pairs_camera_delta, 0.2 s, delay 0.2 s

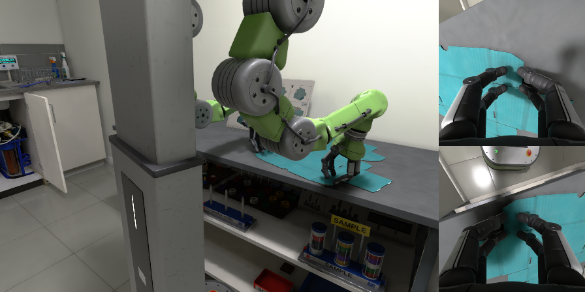R 376 99 894, -14 85 51, -58 -49 65, 14, tips 18 -15 146, 18 16 146, -18 16 147, -18 -17 147. L 181 13 1141, 16 98 13, -58 -1 81, 16, tips 18 16 147, 18 -15 147, -18 -15 147, -18 21 148. Base. Camera 421, 0 -94 -34

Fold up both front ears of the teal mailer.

R: position x=-6 y=-24 z=-2 rotation rx=+0.4 ry=+0.0 rz=+0.1 grip=+1 thumb thumb_x=+0 thumb_y=-1 thumb_z=+0 index index_x=+0 index_y=+0 index_z=+0 middle middle_x=+0 middle_y=+0 middle_z=+0 ring ring_x=+0 ring_y=+10 ring_z=-4 | L: position x=+4 y=-20 z=-13 rotation rx=-0.1 ry=+0.3 rz=+0.1 grip=+1 thumb thumb_x=+0 thumb_y=+0 thumb_z=+0 index index_x=+0 index_y=+0 index_z=+0 middle middle_x=+0 middle_y=+0 middle_z=+0 ring ring_x=+0 ring_y=-13 ring_z=-4 | base forward=+0 left=+0 turn_left=+0.0
